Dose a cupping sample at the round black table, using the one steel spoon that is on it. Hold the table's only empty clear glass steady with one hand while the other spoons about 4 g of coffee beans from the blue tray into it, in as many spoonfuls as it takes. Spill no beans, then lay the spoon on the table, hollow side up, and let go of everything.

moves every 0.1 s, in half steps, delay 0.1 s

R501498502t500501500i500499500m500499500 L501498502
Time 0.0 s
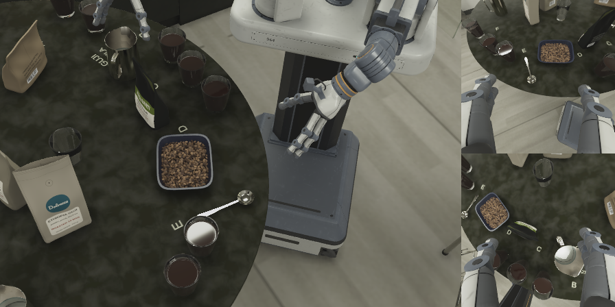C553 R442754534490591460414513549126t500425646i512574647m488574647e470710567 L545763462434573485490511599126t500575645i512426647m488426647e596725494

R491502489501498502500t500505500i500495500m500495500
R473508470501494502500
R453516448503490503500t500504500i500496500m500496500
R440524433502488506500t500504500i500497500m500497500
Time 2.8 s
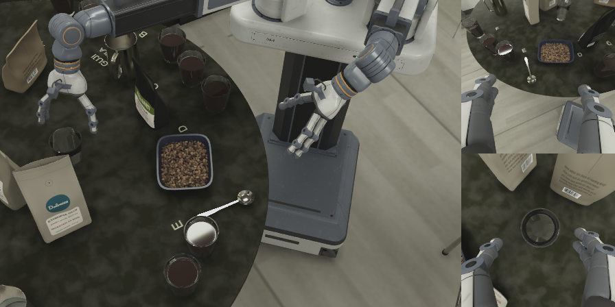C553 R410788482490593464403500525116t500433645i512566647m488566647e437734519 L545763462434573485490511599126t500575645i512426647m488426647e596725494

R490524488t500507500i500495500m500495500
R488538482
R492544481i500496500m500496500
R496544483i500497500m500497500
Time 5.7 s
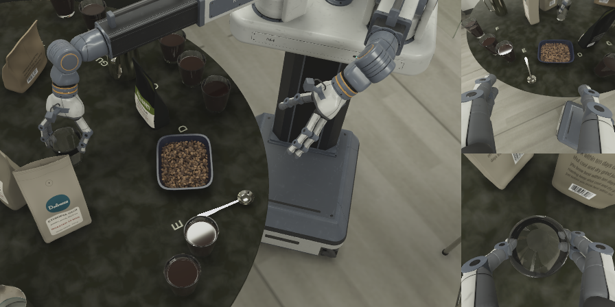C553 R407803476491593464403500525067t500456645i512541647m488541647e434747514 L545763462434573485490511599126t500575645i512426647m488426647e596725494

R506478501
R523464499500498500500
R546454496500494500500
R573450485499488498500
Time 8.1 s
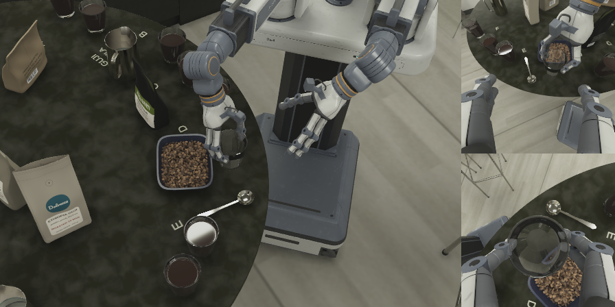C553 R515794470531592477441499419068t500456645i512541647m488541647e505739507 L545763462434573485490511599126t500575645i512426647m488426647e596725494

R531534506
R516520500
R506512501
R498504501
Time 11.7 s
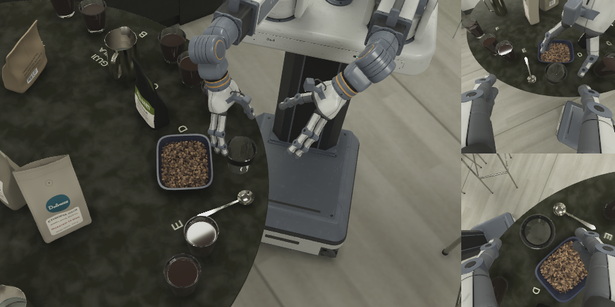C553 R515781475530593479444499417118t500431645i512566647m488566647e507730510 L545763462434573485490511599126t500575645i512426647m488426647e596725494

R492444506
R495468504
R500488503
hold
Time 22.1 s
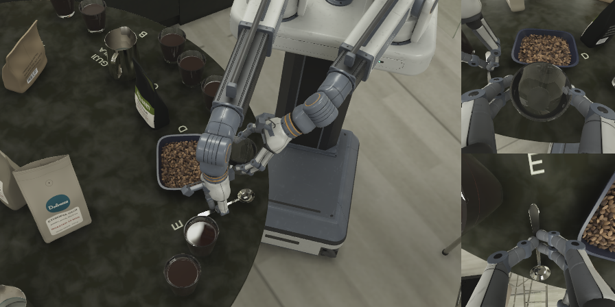C553 R505812438505600503457500591000t500493644i512505646m488505645e508751461 L519804471426567492490500599070t500546646i512458646m488459646e579760497

R501480502 Lt500491499i500510499m500509499
R501484502t500513493i500489494m500491495 Lt500479498i500518498m500517498
R501488502 Lt500471495i500523496m500522496
R501492502t500515492i500488494m500490495 Li500522496
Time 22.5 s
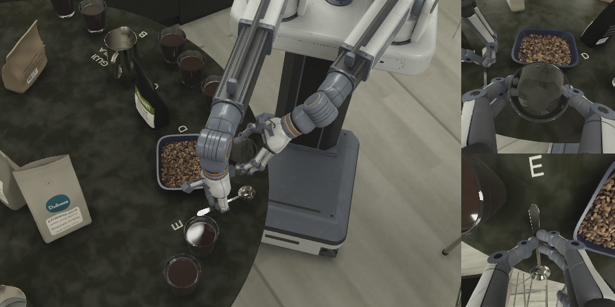C553 R505808438505600503457500591000t500493644i512505646m488505645e509748461 L519804471426567492490500599069t500546645i512460646m488460646e579760497

Lt500472495i500523496m500522496
Rt500516491i500486493m500488494 Lt500474496i500522497m500521497
Lt500477497i500520497m500520497
Rt500518490i500485492m500487493 Lt500478497i500519497m500519497
R498494504497498500500 Lt500479498m500518498
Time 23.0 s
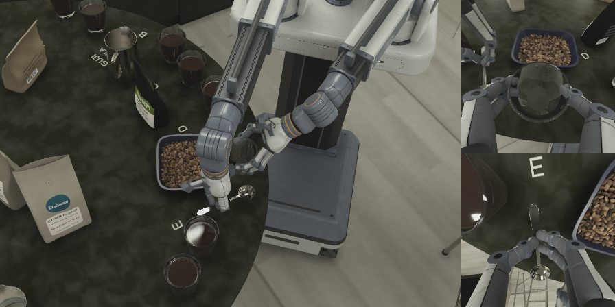C553 R505808438505600503457500591000t500493644i512505646m488505645e509747461 L519804471426567492490500599068t500545645i512460646m488460646e579760497

R484482508492496499500t500519489i500484492m500486493 Li500518498m500517498
R465466511484492500500 Lt500480498
R448456512477488501500t500521488i500483491m500485492 Lt500479497i500518497
R439452511471482503500 Lt500478497i500519497m500518497
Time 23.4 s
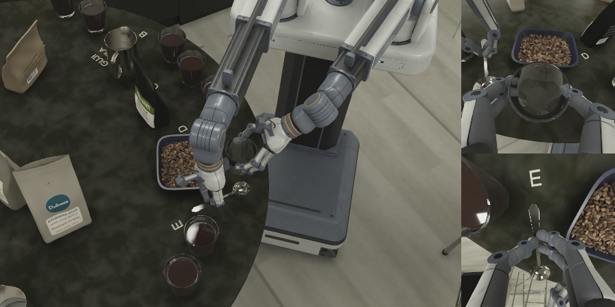C553 R501804439505600496454506589000t500493644i512505646m488505645e506745465 L519804471426567492490500599068t500545645i512460647m488460646e579760497

R441454510470478504500t500522487i500482490m500484491
R448458506470476504500
R457464504471476506500
R463466505471474506500
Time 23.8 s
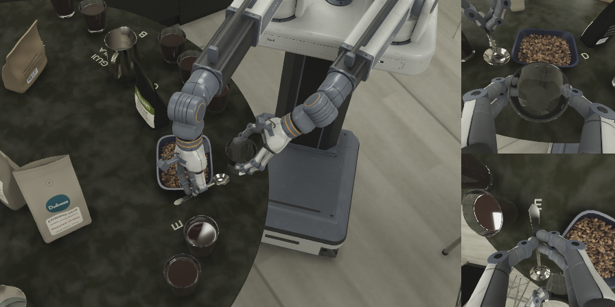C553 R489795440506597477441522578000t500493644i512505646m488505645e497739476 L519804471426567492490500599068t500545645i512460647m488460646e579760497

R468470505471474508500
R468472505472474510500
R471470506473474512500
R469470507473474514500
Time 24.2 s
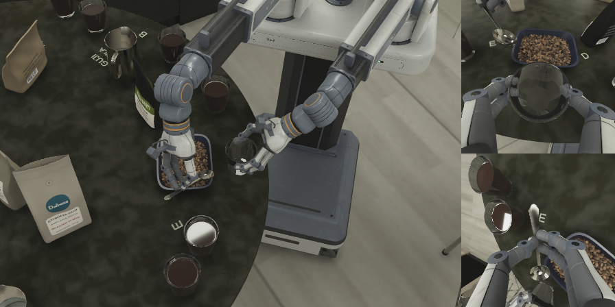C553 R482790440506591459427532560000t500493644i512505646m488505645e491737486 L519804471426567492490500599068t500545645i512460647m488460646e579760497

R472468507473476514500
R472468510473478517500
R472466510474478519500
R470466511474480521500
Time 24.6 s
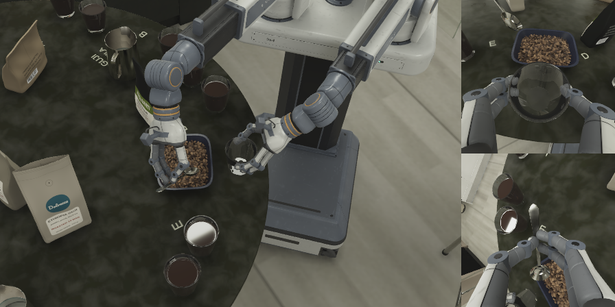C553 R475783441504582442413532539000t500493644i512505646m488505645e486736498 L519804471426567492490500599068t500545645i512460647m488460646e579760497

R470466511474482521500
R472468513476484522500
R476470512480486519500
R480476511484490515500
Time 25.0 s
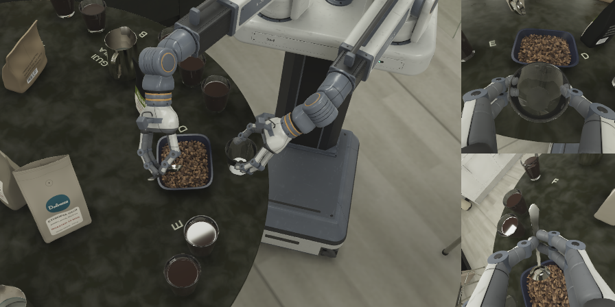C553 R470777442501573431406525525000t500493644i512505646m488505645e484736504 L519804471426567492490500599068t500545645i512460647m488460646e579760497

R491484508492494509500
hold
hold
hold
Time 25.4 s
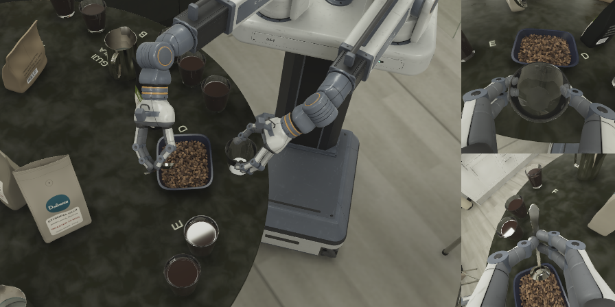C553 R468775443500569428404521520000t500493644i512505646m488505645e483736508 L519804471426567492490500599068t500545645i512460647m488460646e579760497

R501498502
hold
R501500502
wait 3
R516518500500496497500
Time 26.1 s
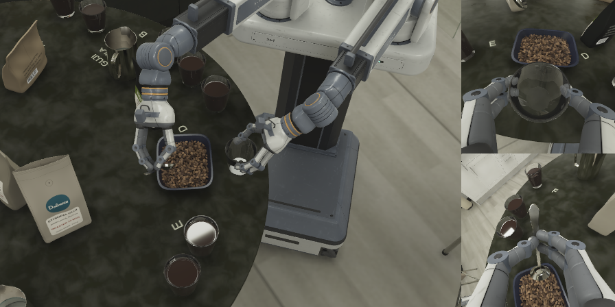C553 R468776443500569428404521520000t500493644i512505646m488505645e483737508 L519804471426567492490500599068t500545645i512460647m488460646e579760497

R530542499502494493500
R543568499505490491500
R542580501507490489500
R532582508505490493500
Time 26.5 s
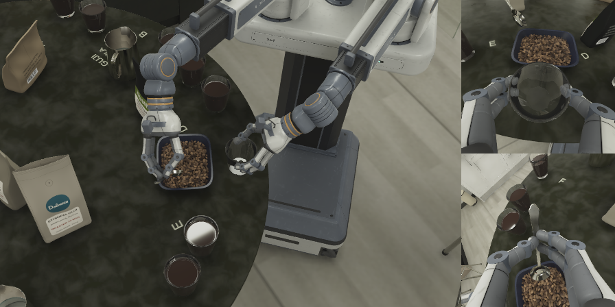C553 R474786443507571429405525516000t500493644i512505646m488505645e484742507 L519804471426567492490500599068t500545645i512460647m488460646e579760497

R520572515503490497500
R510550528505486506500
R505530537509484514500
R506516539515480521500
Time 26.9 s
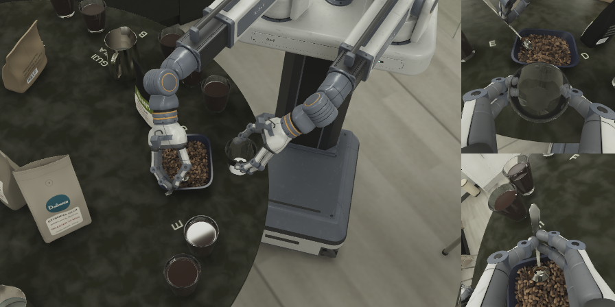C553 R477799446512573433403524509000t500493644i512505646m488505645e485753508 L519804471426567492490500599068t500545645i512460647m488460646e579760497

R509510534520478525500
R512506524523476525500
R515506516525476521500
R518506509526476520500
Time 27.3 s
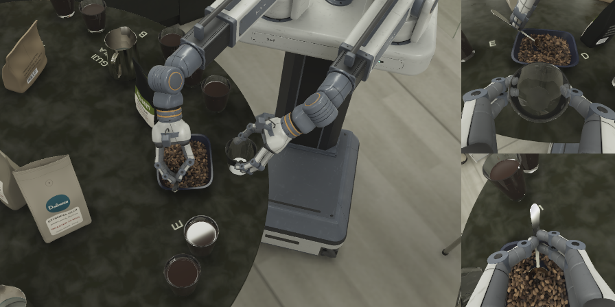C553 R479802453509583445400508496000t500493644i512506646m488505645e487751508 L519804471426567492490500599068t500545645i512460647m488460646e579760497

R518504506528476518500
R520500502528476518500
R519496498530476517500
R519492495530476517500
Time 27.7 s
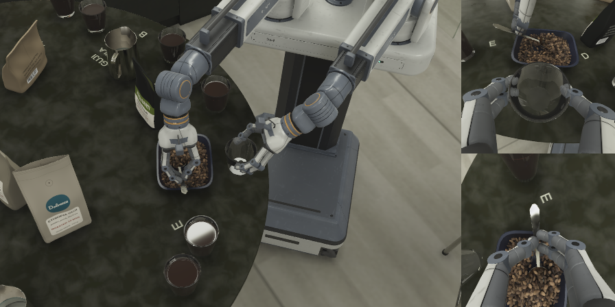C553 R483803454504594465403496478000t500493644i512506646m488505645e492747498 L519804471426567492490500599068t500545645i512460647m488460646e579760497

R519488495531476516500
R519488498533478515500
R516488497533480515500
R516488497533482515500
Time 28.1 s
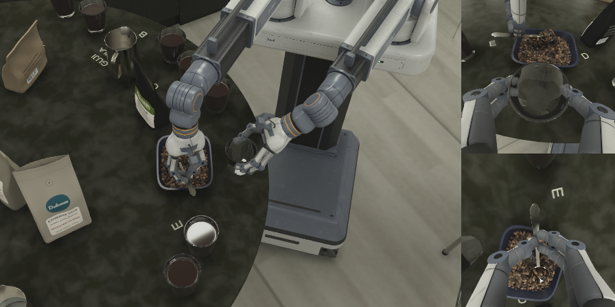C553 R486802453499599484407493464000t500493644i512506646m488505645e496744488 L519804471426567492490500599068t500545645i512460647m488460646e579760497

R514486499533482515500
R511486501530486512500
R508488501523490509500
R507492502
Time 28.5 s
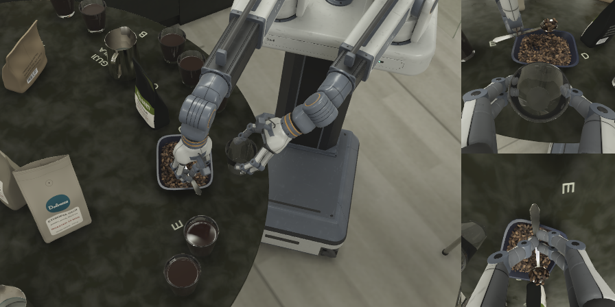C553 R488800453490599506413494452000t500493644i512506646m488505645e502741474 L519804471426567492490500599068t500545645i512460647m488460646e579760497

R504494502504498502500
hold
hold
hold
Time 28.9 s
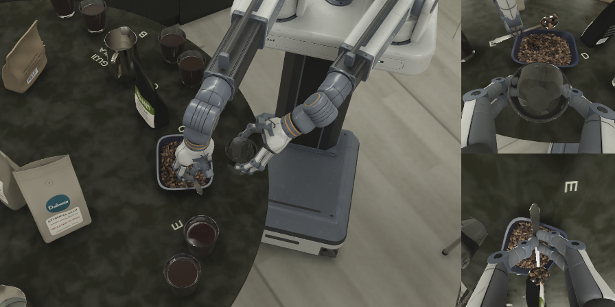C553 R488799453489599508413494451000t500493644i512506646m488505645e503741473 L519804471426567492490500599068t500545645i512460647m488460646e579760497

hold
R517486502498502501500
R536474499495506504500
R556460496493508504500
